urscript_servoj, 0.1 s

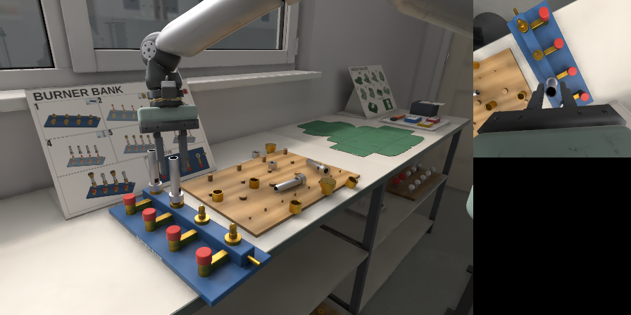R joints 41 62 2 55 11 72 45, 572 -386 131, 1 25 -97, 100 1 1, 32. Torso joints 544. Base. Camera 655 156 358, -35 -86 -36, -93 37 1
servoj([0.7076, 1.0820, 0.0284, 0.9668, 0.1844, 1.2543, 0.7912])
rq_move(181)
set_torso([0.544])
set_base([0.000, 0.000, 0.0000])

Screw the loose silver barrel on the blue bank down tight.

servoj([0.6284, 0.9685, -0.0018, 1.1714, 0.0062, 1.0050, 0.5540])
set_base([0.000, 0.000, -0.0001])
